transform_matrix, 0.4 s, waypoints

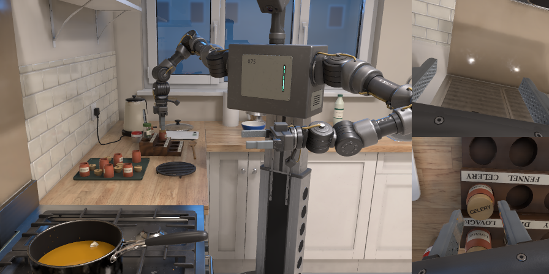R -3 -676 1023, -1 0 -100, 63 78 0, 47. L 531 155 1209, 60 -80 -3, 80 60 0, 109. Base. Camera 1454 673 1496, -78 -57 -26, -59 81 1
right matrix: -0.777 0.629 -0.008 -0.003 0.629 0.777 0.001 -0.676 0.007 -0.005 -1.000 1.023; gripper: 0.047
left matrix: -0.017 0.802 0.597 0.531 0.027 0.597 -0.802 0.155 -0.999 0.002 -0.032 1.209; gripper: 0.109
base: 0.000 0.000 0.000

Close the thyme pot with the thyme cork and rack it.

right matrix: -0.928 0.372 -0.008 0.056 0.372 0.928 -0.003 -0.661 0.006 -0.005 -1.000 1.094
left matrix: -0.018 0.802 0.597 0.531 0.027 0.597 -0.802 0.155 -0.999 0.002 -0.032 1.209
